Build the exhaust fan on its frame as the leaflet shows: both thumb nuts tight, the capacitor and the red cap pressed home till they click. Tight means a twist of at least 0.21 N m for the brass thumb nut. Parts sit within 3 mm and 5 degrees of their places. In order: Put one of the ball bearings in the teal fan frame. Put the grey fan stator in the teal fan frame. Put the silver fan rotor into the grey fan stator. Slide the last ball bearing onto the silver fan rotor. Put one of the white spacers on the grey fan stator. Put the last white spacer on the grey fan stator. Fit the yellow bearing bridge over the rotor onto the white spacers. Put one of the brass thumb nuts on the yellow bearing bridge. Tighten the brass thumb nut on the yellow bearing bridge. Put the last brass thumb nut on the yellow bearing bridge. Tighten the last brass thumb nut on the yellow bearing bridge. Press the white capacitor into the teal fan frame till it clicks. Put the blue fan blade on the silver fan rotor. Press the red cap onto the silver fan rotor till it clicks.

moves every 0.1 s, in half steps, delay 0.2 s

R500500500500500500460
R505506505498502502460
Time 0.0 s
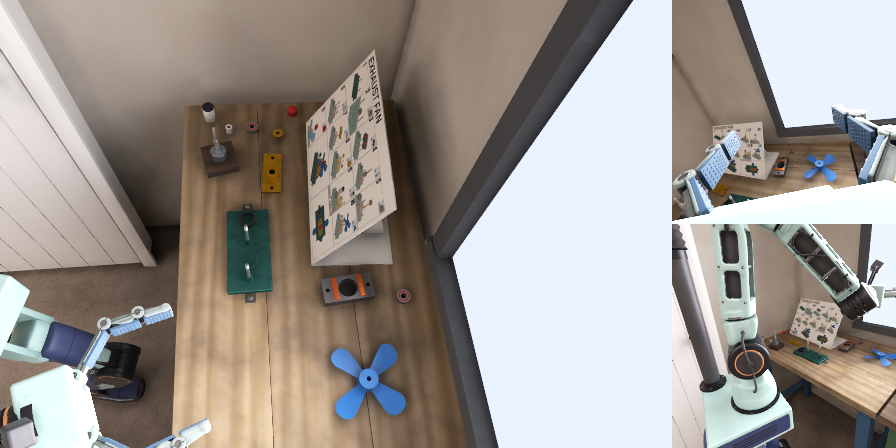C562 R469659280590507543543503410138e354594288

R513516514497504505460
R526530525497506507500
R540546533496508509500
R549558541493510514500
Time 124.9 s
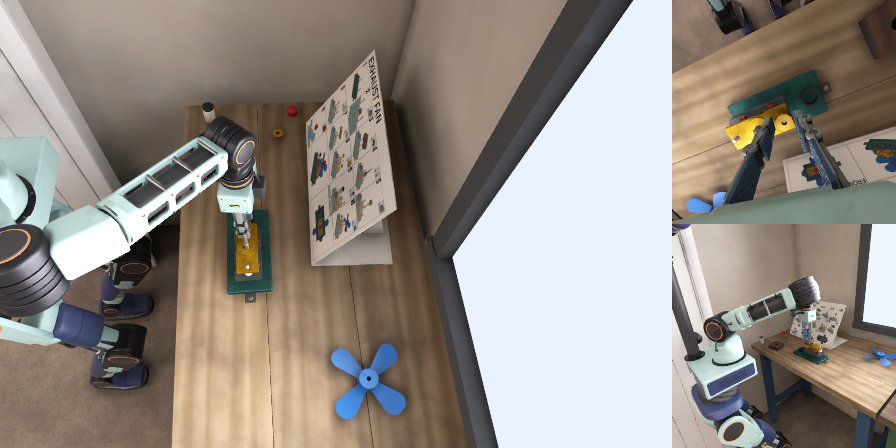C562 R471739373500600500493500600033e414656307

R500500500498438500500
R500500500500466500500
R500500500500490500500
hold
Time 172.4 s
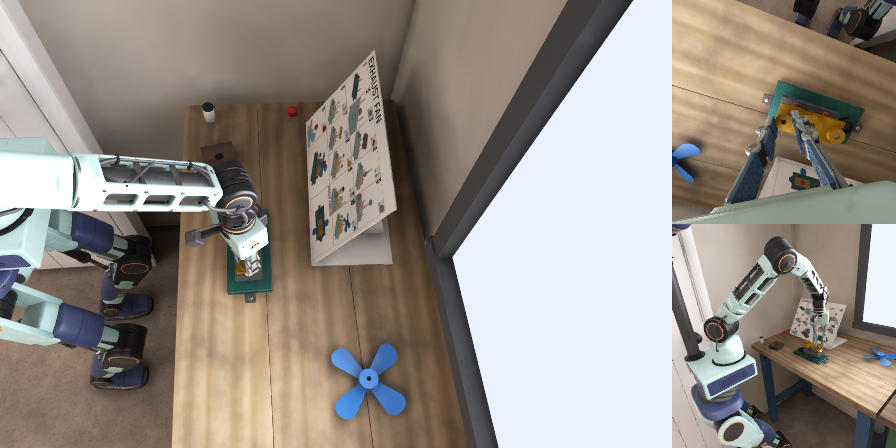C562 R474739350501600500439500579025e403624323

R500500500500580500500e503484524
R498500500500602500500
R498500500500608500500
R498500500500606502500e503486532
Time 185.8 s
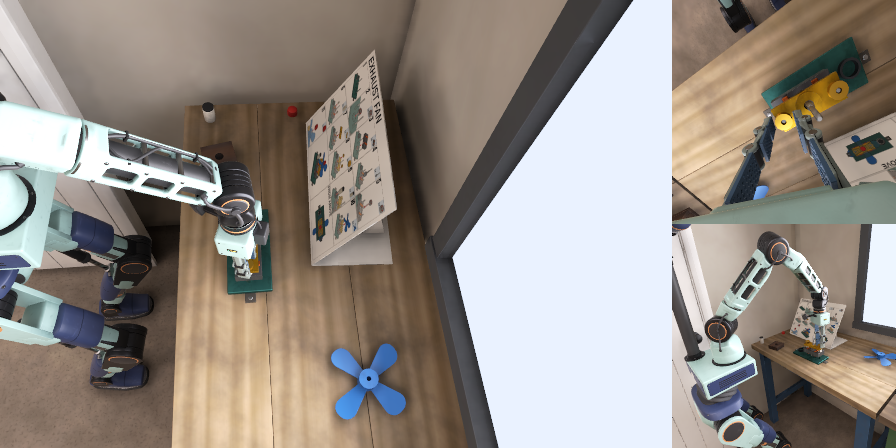C562 R474739350501600500498500600033e404619334

R500500500500392500500
R500500502500392500500e500524459
R502500498500394500500
R500502498500392500500
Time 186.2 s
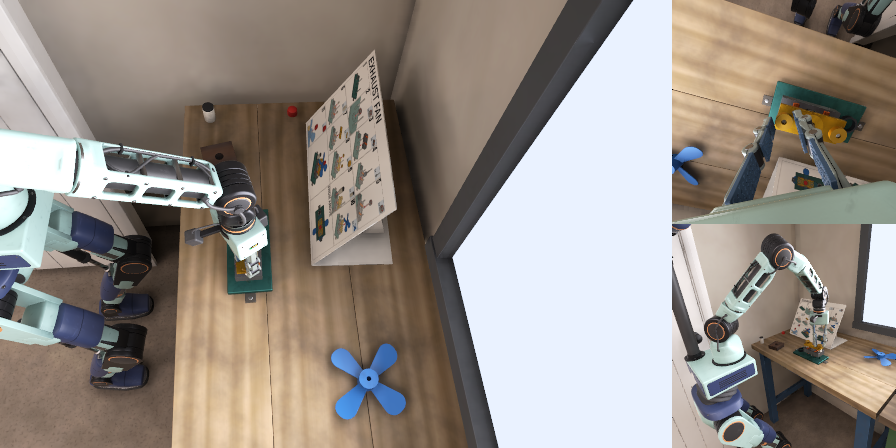C562 R474739350500600500431500573033e403622328

R500502500500394500500e499528465
R498500502498390500500
R500500500498390500500e499532465
R500500500500394500500
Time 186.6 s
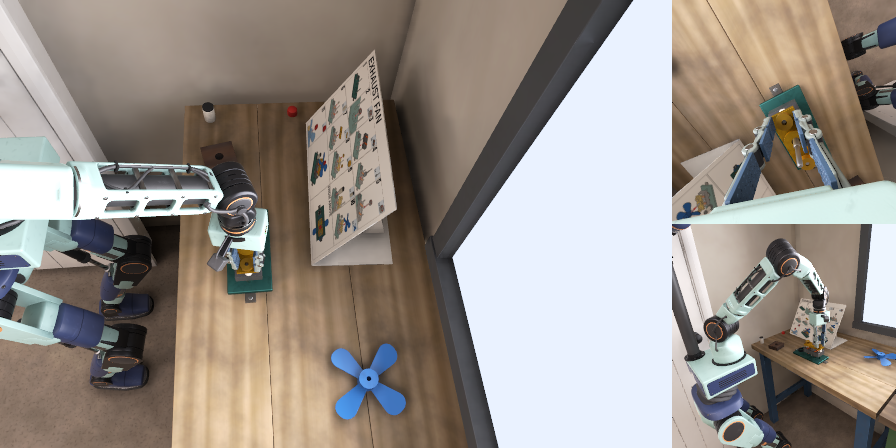C562 R474739350500600500401500489033e403629318

R500502500500392500500
R500502500500392500500
R500500500500392500500e502536469
R500500500500392500500
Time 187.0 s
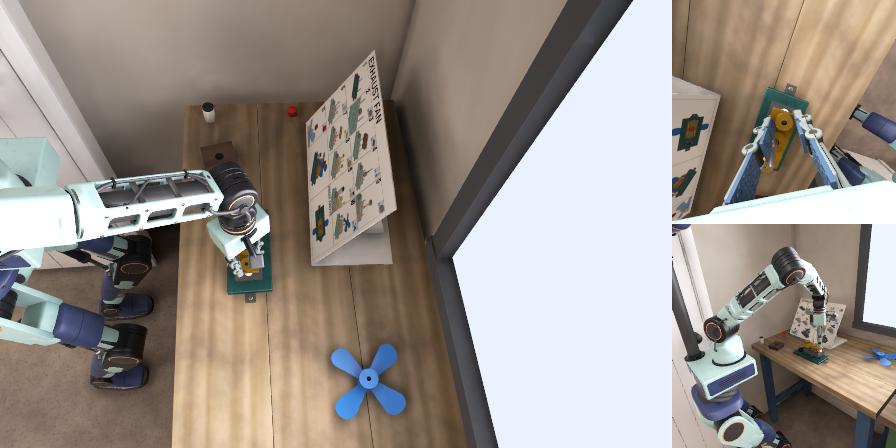C562 R474739350501600500433500426033e403634312

R500500500500392500500
R500500500500404500500e502530481
R500500500500422500500
R500502500500450500500
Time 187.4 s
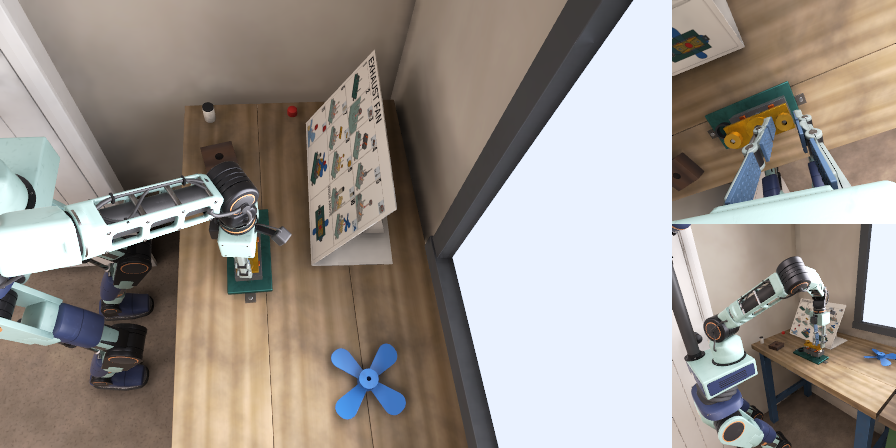C562 R474739350500600500509500400033e403641306

R500500500500478500500
hold
hold
hold
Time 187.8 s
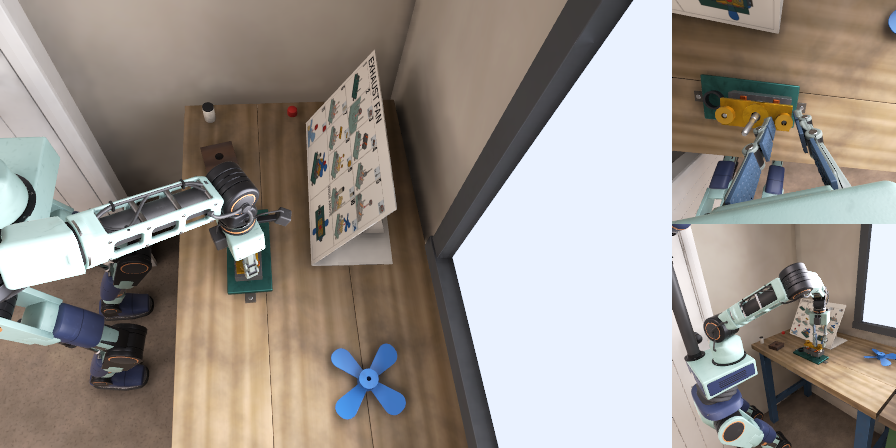C562 R474739350500600500548500412033e403645304

R500500500500500500491
hold
hold
hold
R500500500500514500500
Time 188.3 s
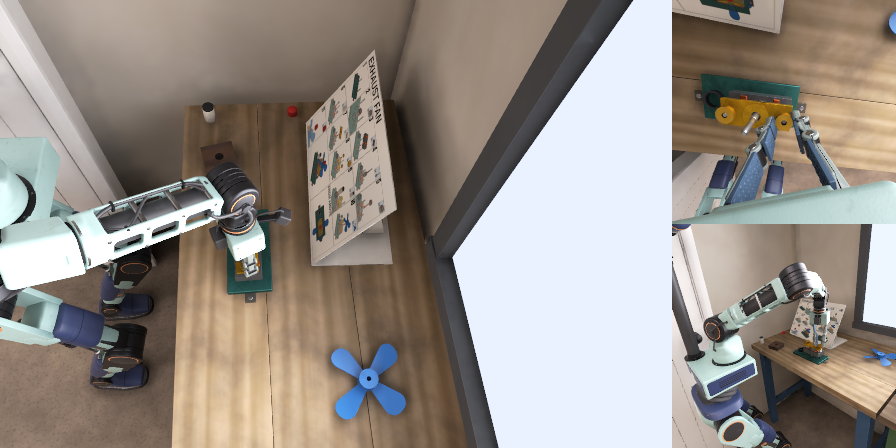C562 R474739350500600500548500412026e403645304

R500500500500538500500e501492506
R500500500500566500500
R500500500500590500500
R500500500500604500500e501470522
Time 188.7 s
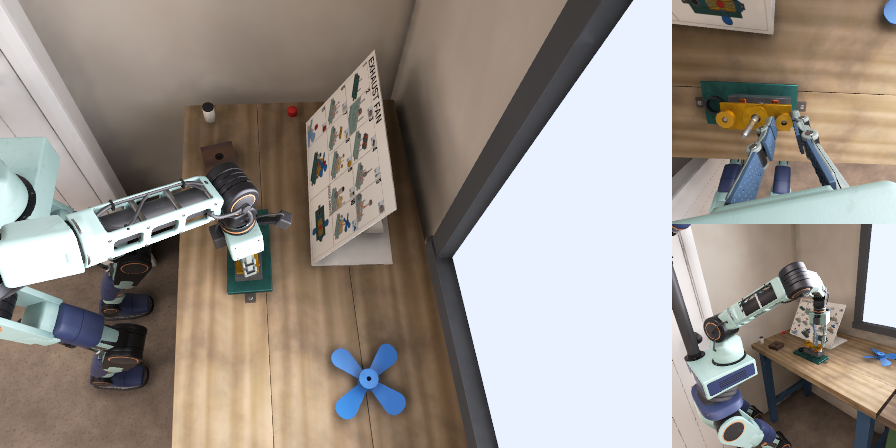C562 R474739350500600500536500407026e403644305

R500500500500606500500
R500500500500610500500e501470526
R500500502500610500500
R500500502500608500500
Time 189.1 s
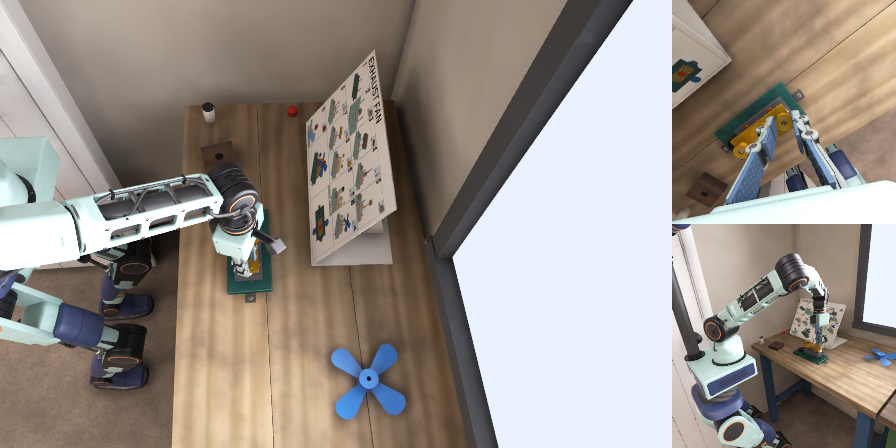C562 R474739350501600500463500407025e403637309

R500500502500606500500e502472530
R500500502500608500500
R500500502500610500500
R500500502500610500500
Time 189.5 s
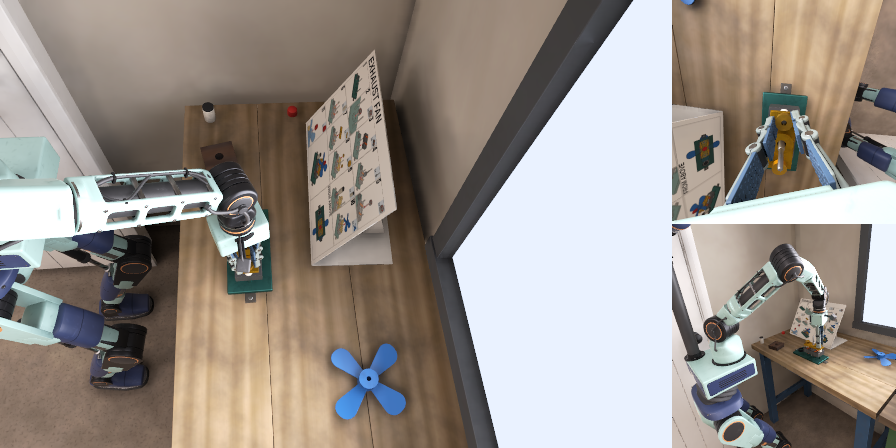C562 R474739350501600500407501464025e403630316

R500500502500608500500e503478532
R500500500500592500500
R502500500500562500500
R502500500500542500500
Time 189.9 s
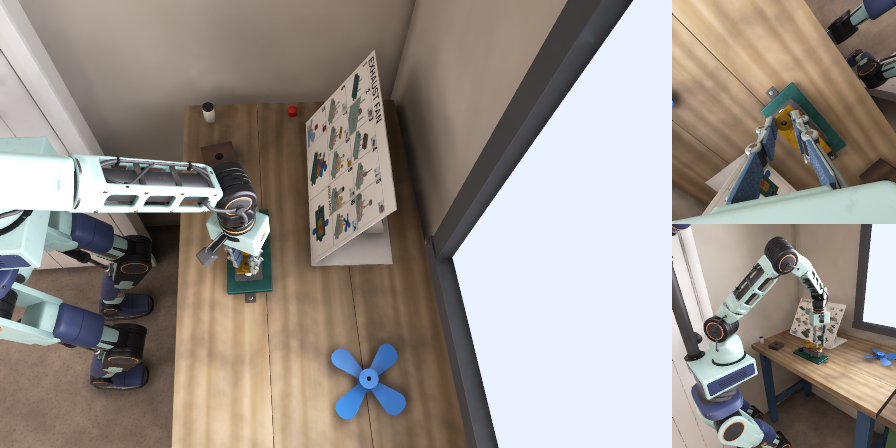C562 R474739350501600500411501545025e403624323

R502500500500536500500
R502500500500536500500
R502500500500536500500
R500500500500550500500
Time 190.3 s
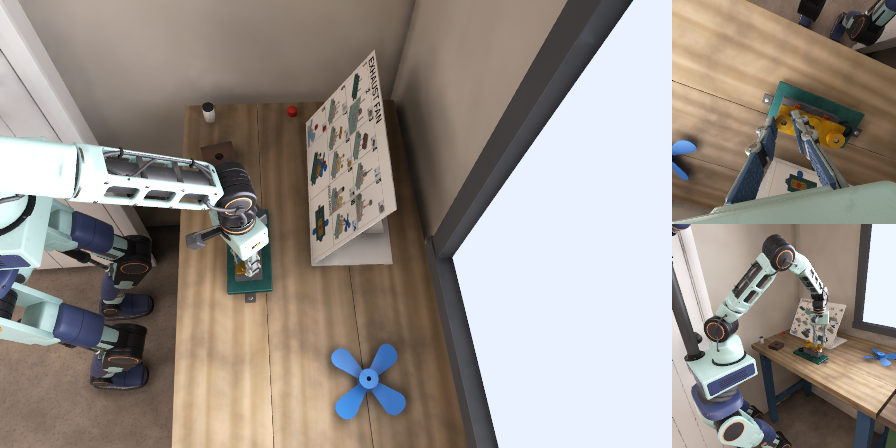C562 R474739350500600500435500576025e404622327

R500500500500580498500
R500500500500602498500e500484531
R502500500500608500500
R502500500500610500500
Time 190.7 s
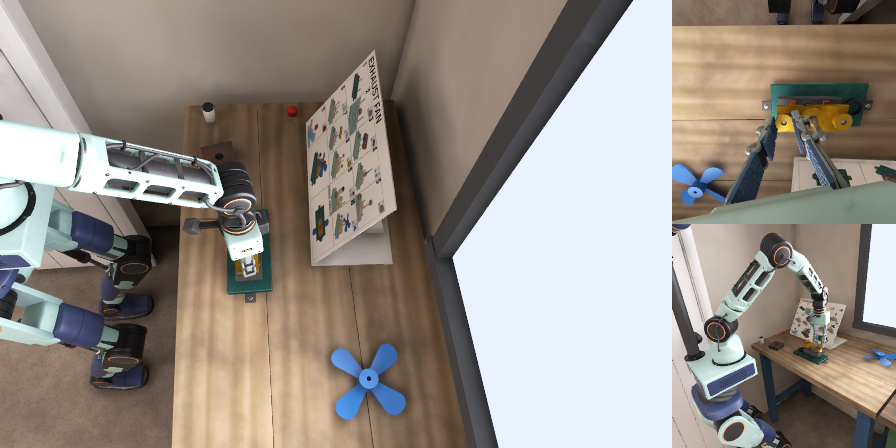C562 R474739350500600500473500596025e404619332

R502500500500608500500
R502500500500606500500
R500500500500610500500e500490531
R500500500500608498500
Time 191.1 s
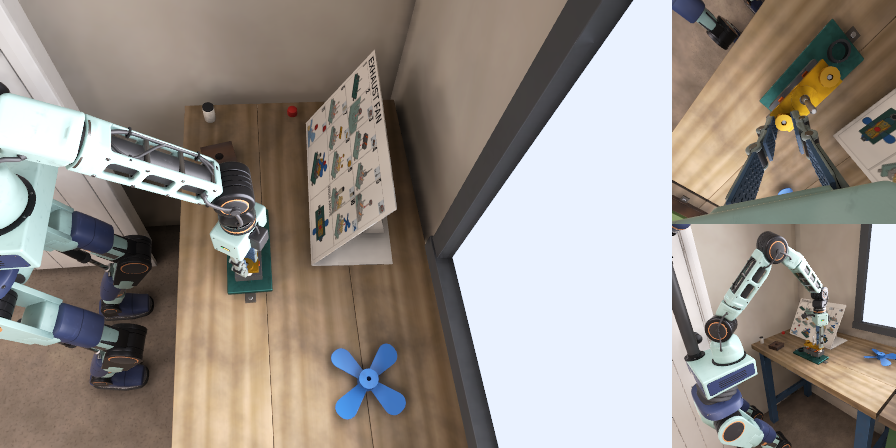C562 R474739350500600500561500579025e405616342

R500500500500608498500
R502500500500608500500
R502500500500608500500e504494530
R500498500498608500500
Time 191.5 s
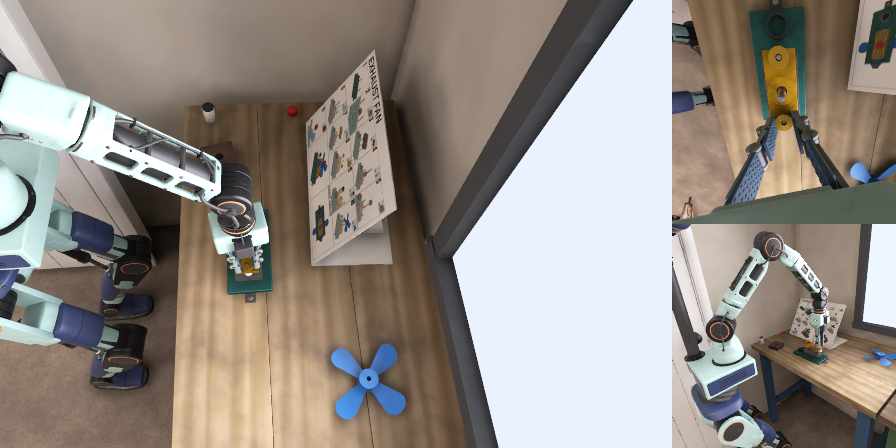C562 R474739350501600500598499519025e405614347

R500498500498608500500
R500498500500608500500
R500498500500608500500e501498526
R500498500500598500500
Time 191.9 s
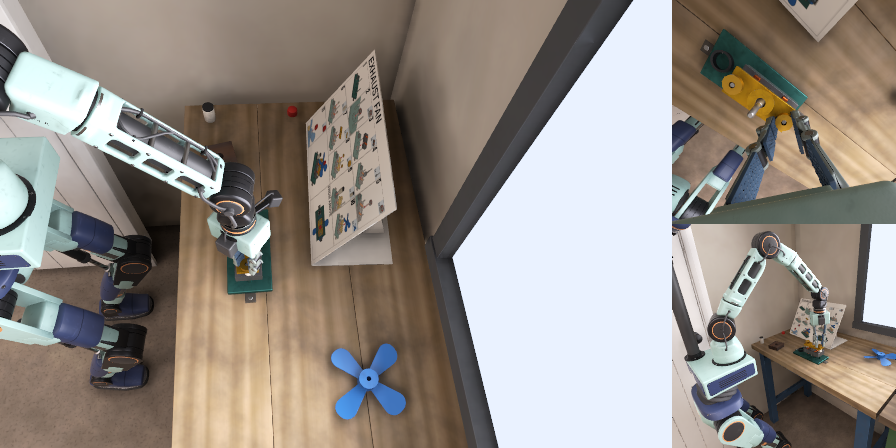C562 R474739350500600500581500441025e407613354

R500498500498576500500
R500498500498550500500
hold
hold
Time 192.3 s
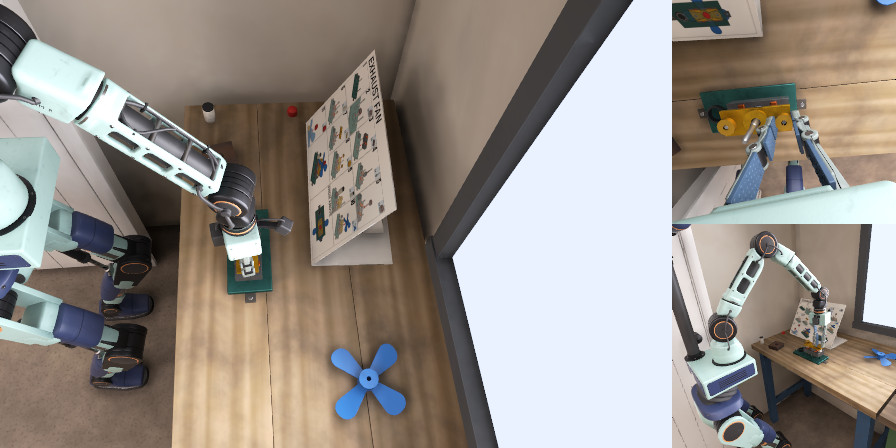C562 R474739350500600500522500402025e407613360

R500498500500500500500
hold
R500498500500500498508
hold
R500500500
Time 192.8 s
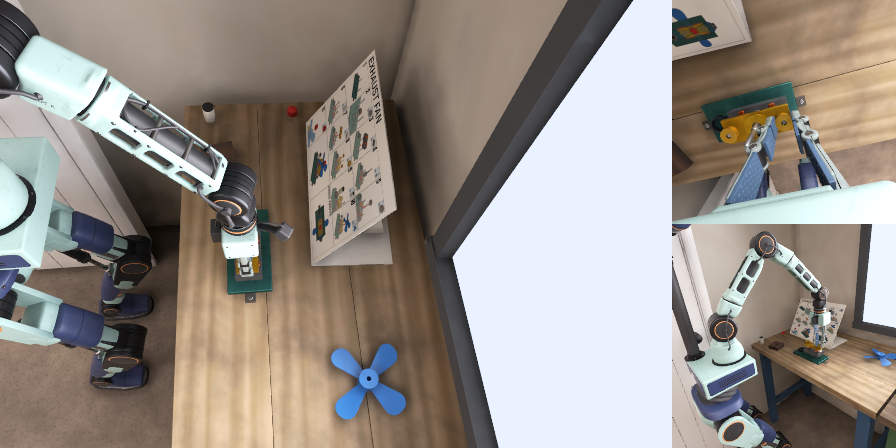C562 R474739350500600500511500401025e407613361

R500502500
R500502500500486502500
R500500500500462502500
R500500500500436500500
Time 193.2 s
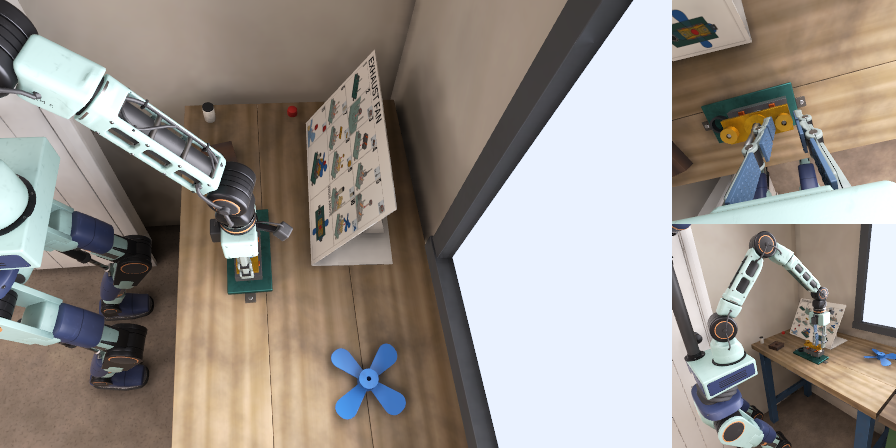C562 R474739350501600500513500401034e407613361

R500500500500412500500
R498500500500400500500
R500500500500394500500
R500500500500394500500
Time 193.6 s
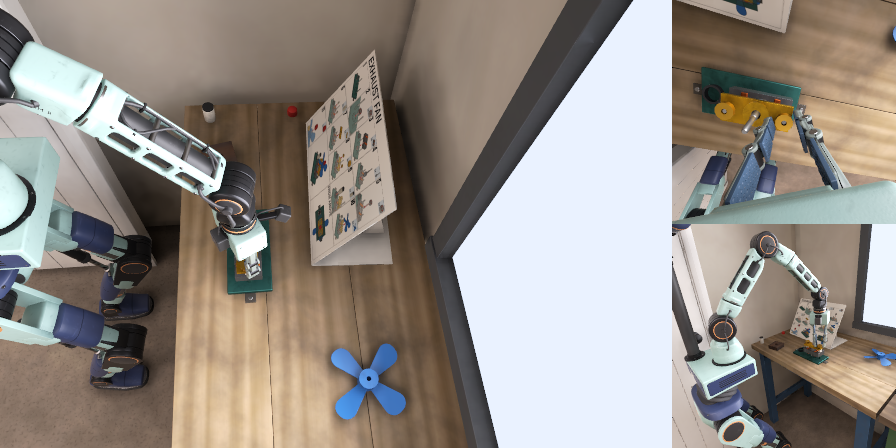C562 R474739350500600500563499422033e407613358

R500500500500394500500
R500500500500396500500e496506462
R500500500500392500500
R500500498500394500500
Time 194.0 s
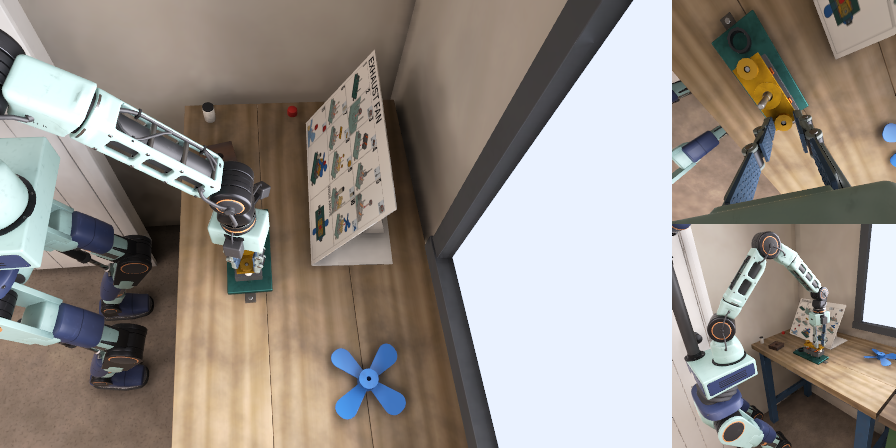C562 R474739350501600499600499492033e406614352

R500500500500392502500
R500500500500392502500
R500502500500394500500e496510462
R500502500500396500500
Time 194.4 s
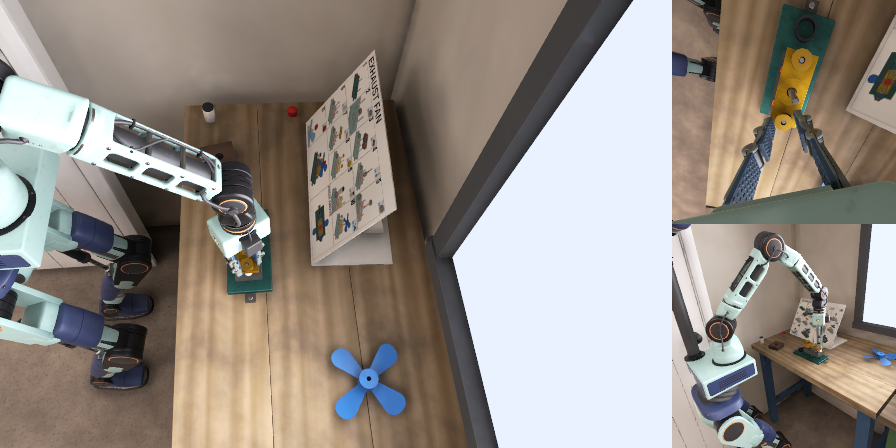C562 R474739350500600500574500568033e405615344

R500500500500394500500
R500500500500394500500
R498500500500394500500
R500500500500392500500e498520460
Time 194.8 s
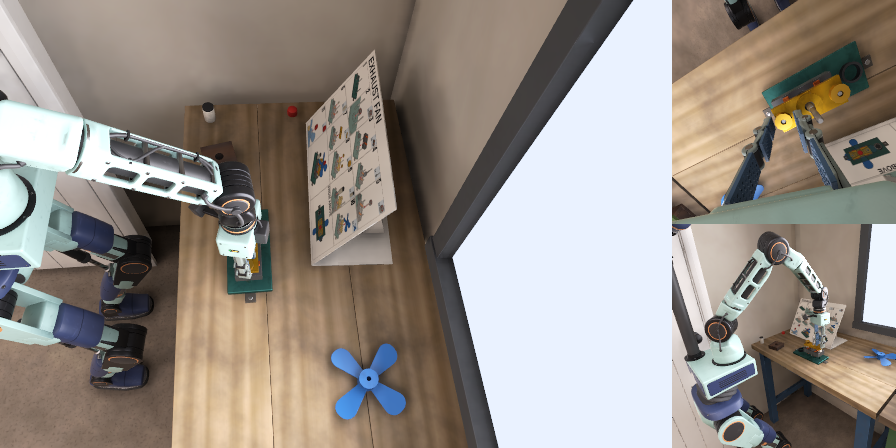C562 R474739350501600500502500600033e404617337

R500500500500394500500
R502500500500392500500
R500500500500394500500
R500502500500394500500e500526461
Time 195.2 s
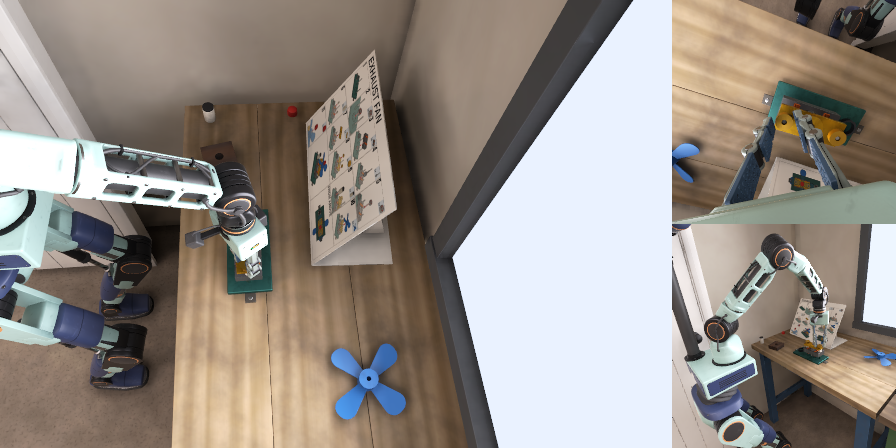C562 R474739350501600500429501570033e403621329

R498502500498394500500
R500500500498394500500
R500500500500394500500e498532464
R500500500500394500500
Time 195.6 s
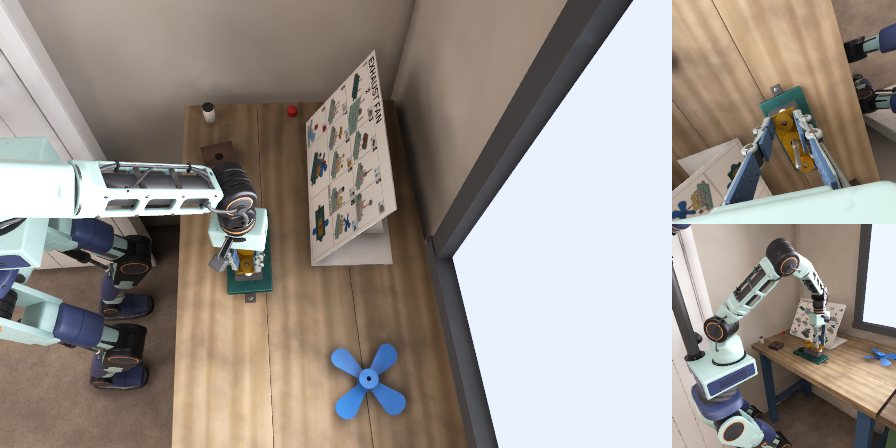C562 R474740350501600500400500496033e403626321

R500500500500392500500
R500500502500392500500e501534467
R500502500500394500500
R500502498500394500500
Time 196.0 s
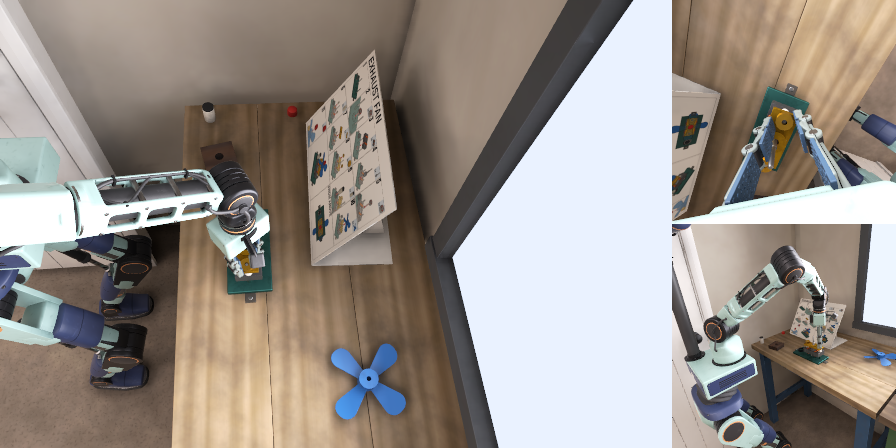C562 R474739350501600500434500425033e403633314

R498500500498394500500e501534475
R500500502498406500500
R500500500500424500500
R500500500500450500500
